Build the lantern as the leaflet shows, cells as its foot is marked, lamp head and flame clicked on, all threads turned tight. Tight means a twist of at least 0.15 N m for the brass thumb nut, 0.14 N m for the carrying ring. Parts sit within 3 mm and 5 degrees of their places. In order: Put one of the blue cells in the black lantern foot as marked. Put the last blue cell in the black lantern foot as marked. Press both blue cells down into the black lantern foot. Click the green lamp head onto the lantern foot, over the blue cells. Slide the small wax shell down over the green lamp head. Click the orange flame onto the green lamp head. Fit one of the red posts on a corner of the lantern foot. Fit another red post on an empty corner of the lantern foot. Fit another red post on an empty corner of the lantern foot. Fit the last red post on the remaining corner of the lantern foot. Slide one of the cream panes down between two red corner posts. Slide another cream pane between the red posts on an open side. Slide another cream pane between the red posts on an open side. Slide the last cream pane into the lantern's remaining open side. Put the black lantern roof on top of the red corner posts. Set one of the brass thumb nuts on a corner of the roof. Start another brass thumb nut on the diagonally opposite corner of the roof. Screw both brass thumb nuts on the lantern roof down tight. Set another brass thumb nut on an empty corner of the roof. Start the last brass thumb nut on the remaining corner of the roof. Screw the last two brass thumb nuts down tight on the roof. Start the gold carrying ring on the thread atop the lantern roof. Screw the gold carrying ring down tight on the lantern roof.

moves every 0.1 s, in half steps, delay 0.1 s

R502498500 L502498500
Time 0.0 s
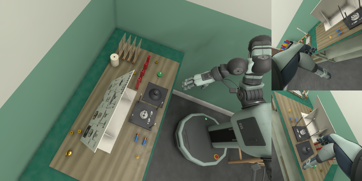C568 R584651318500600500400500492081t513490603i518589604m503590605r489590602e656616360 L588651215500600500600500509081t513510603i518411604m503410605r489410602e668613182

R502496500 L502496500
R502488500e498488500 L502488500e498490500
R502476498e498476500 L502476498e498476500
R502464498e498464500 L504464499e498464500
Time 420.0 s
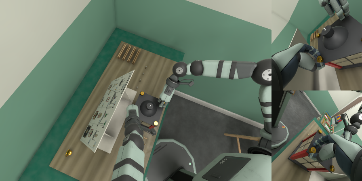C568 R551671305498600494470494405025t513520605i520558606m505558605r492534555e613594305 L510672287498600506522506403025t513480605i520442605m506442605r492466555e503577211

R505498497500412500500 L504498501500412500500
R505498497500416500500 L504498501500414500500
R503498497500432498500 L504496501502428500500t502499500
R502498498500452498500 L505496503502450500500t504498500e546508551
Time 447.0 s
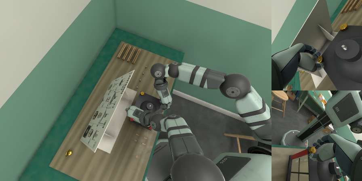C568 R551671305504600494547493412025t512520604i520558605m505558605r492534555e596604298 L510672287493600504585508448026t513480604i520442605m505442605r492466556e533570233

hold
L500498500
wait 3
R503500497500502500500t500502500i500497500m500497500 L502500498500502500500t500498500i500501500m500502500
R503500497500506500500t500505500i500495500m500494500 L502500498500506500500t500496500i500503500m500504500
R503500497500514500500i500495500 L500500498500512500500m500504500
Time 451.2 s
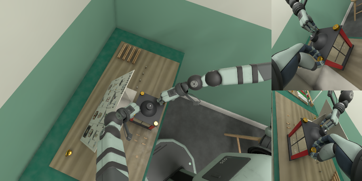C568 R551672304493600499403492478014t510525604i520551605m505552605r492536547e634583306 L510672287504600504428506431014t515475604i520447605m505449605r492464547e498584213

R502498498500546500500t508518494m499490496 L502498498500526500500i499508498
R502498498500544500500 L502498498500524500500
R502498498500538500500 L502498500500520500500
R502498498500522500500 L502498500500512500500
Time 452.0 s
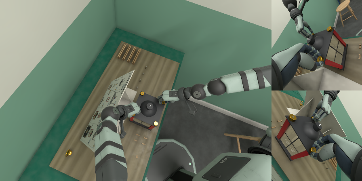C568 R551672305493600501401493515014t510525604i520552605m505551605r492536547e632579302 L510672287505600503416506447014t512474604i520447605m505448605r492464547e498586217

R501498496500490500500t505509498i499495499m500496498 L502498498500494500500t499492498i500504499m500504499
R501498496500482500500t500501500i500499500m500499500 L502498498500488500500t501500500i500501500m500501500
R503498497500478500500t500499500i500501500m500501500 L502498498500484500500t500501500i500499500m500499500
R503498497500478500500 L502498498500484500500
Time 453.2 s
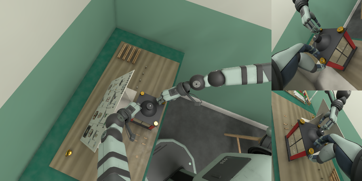C568 R551669304493600498406493466035t512515604i520563605m505563606r492534553e634583305 L510669287503600506448507415034t512484604i520437605m505437605r492465552e499580208

R500500498500412500500r500500502 L503498497500414502500r500501504
R502500498500410500500 L503498497500414500500
R502498498500410500500 L502498498500416500500
R502498498500410500500 L502498500500420500500
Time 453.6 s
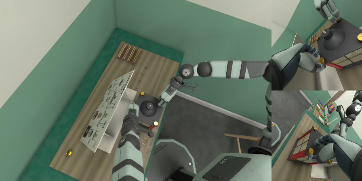C568 R551669305496600495445493417035t512516604i520563605m505563606r492534555e622589306 L510669287499600506506506400035t512485604i520437605m505437605r492466555e505574208

R502500498500410498500 L502498500502436500500
R504500499500410498500 L502496500502456500500
R503500497500414498500 L502498498502478500500
R501498496500420498500 L502498498500492500500
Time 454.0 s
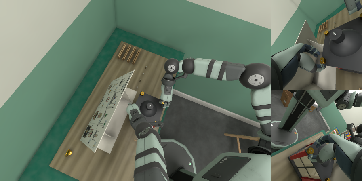C568 R551669305500600494506494400035t512516604i520563605m505563606r492534555e607597303 L510669287496600507539508408035t512485604i520437605m505437605r492466555e514570215

R501498496500438498500
R503498497500458500500
R504500499500478500500 L502498498
R504500499
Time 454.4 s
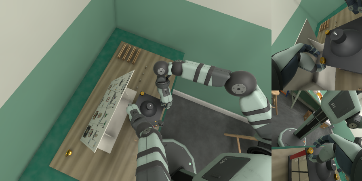C568 R551669305503600494539494408035t512516604i520563605m505563606r492534555e599601299 L510669287497600506540507409035t512485604i520437605m505437605r492466555e514569215

hold
hold
R504504499t500501500i500498500m500498500 L503504497t500498500i500502500m500502500
R504512499t500505500i500495500m500494500 L505510497t500495500i500505500m500506500
R505514497t500508500i500491500m500491500 L505514497t500491500i500509500m500509500
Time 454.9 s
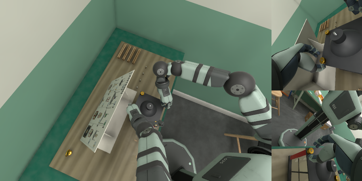C568 R551669305503600494539494408033t512516604i520562605m505562606r492534555e599602299 L510669287496600506540507409033t512484604i520438605m505438605r492466555e514570216

R502512498t500511500i500490500m500494500 L502512498t500489500i500508500m500508500
R502508498t500506501i500495500m500494500 L502508498t500496500m500506500
R502506498t500499500i500499500m500499500 L502504498t500496500i499504500m500501500
Rt501505498i499497499m500496498 Lt501496498i499503499m500503498
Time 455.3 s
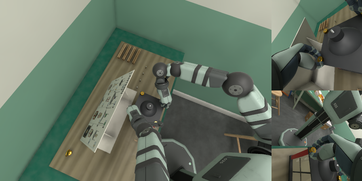C568 R551672305503600494539494408018t512523605i520554606m505554606r492534555e598602299 L510672287496600506540507409017t512476605i520446606m505446606r492466555e513571217

Rt502515494i499493497m499493496r500500498 L502502498500502500500t502486496i499507498m500507497r500500498
R502502498500504500500t502518494i499492497m499492496 L502502498500506500500t502478492i498512496m499512495
R502502498500512500500t501515495m500494498r500500497 L502502498500512500500t502477491i498513496m499512495r500500497
R505502497500528500500t501517495i499491498m500492498 L502502498500528500500t502477490m499512495
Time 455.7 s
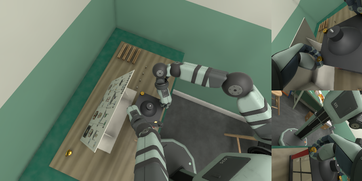C568 R551672305503600494537494407015t513525604i520553605m505552604r492534553e599602299 L510672287497600507537507407014t513474604i520447605m505447605r492466554e512572216

R505502497500542500500t502519494i498490497m500491497r500500498 L502504498500542500500i498513495m500512495r500500498
R503502497498550500500t503521492i498489496m500490496r500500498 L500504498500550500500t501478491r500500498
R502502498498548500500t505523491m500489495r500500498 L502502500500548500500r500500498
R502502498500536502500r500500498 L502502500500536500500
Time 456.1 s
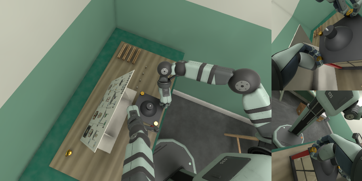C568 R551672305501600493509493401014t509525604i520551605m506552605r492534551e606599303 L510672287499600507509507401012t516473604i520448605m504447605r492466551e504576210

R500502498500522502500t508523491i498491497r500500498 L502502498500522500500t497478491r500500498
R500502498500510500500
L502502498500504500500t494478491r500499498
Rt510522492m498488495r500501499
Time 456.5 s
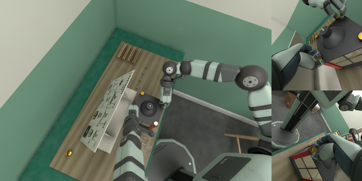C568 R551672305500600493496493400013t508526603i520550605m507553605r492534549e608597304 L510672287500600507496507400012t517473604i520448605m504448605r492466549e502577208

hold
Rt511523491 Lt493478491r500499499
hold
Rt512523491r500501499
Lt492478491i498511496r500499499
R500502498500502500500
R500502498500508500500t512524490i498490496m499487494r499501499 Lt491478491
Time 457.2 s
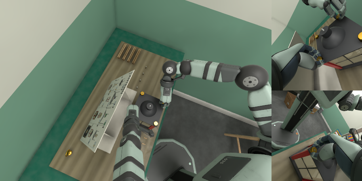C568 R551672305500600494496494400013t509526603i520550605m505553605r492536547e608597304 L510672287500600507496507400012t517473604i520448605m504448605r492464547e502577208

R500502498500516500500
R500502498500520500500
R500500498500520500500t513524490i497489496 Lt490478490
R502500498500514500500
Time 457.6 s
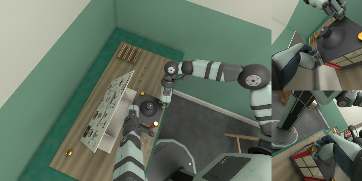C568 R551673305499600494485494401012t509526603i521551605m504552605r491536546e610596305 L510672287500600507496507400012t516473604i520448605m504448605r492463547e502577208

hold
hold
hold
hold
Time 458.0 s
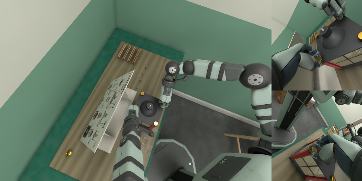C568 R551672305499600494482494402013t510526603i521551605m504552605r491536546e611595305 L510672287500600507496507400013t510474603i520448605m504448605r492463547e502577208

R502500498500504500500
R502500498500506500500t513524489i497488495m500489495 L502502498
R502500498500508502500
R502500498500508502500 Lt498478491m501510496
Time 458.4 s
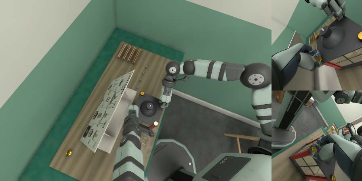C568 R551672305498600494479493402013t510526603i521551605m504552605r491536546e612595305 L510672287500600507496507400013t509474603i520448605m504448605r492463547e502577208

hold
hold
hold
hold
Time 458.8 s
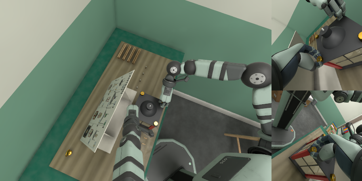C568 R551673305498600493478493403013t511526603i521551605m504552605r491536546e612595305 L510672287500600507496507400013t510474603i520448605m505448605r492463547e502577208

hold
Rt513524490i497486495 L502498498500500500500t499478491
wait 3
R503498497500492500500t508515495i497492497m501493497 L504500499500494500500t500486496i499507498m500507498
R503498497500482500500t501503500i499499500m500499500 L504502499500484500500t500498500i500501500m500501500
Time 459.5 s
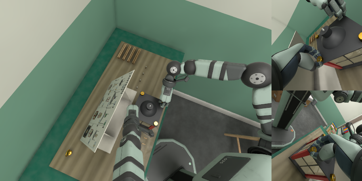C568 R551672305498600493480493402013t512526604i521551605m504551605r491536546e612595305 L510672287500600507498507400013t509474604i520448605m506447605r492463547e503576208

R502498498500476500500t500499500i500501500m500501500 L504502499498478500500t500501500i500499500m500499500
R502496498500478500500 L504498499498478500500
R502488498500486500500i500501499m500501499 L504488499500486500500t500500499i500499500m500499500
R502476498t500500499i500501500m500501500 L502472498t500501500i500499500
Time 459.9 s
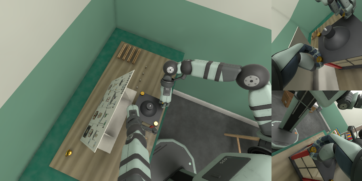C568 R551672305500600493494493400017t511523604i521553605m504553605r491536546e609597304 L510672287499600507512507401017t509476604i521447605m506445606r492463547e506574210

R503456505500504500500t500497500i500504500m499504500 L502450498t500504500i500496500m500497500
R505444513498510502500t501493500i500509500m500508500r500499504 L503432497500500502500t502508500i500492500m500493499r500502503
R508446537491524504500t501490501i499511500m501511500 L504412499t502510501i499489500m500490500r500501504
R511452560484536507500i499509500r500499504 L500398498500498500500t502511501i499488500m500489500r500501504
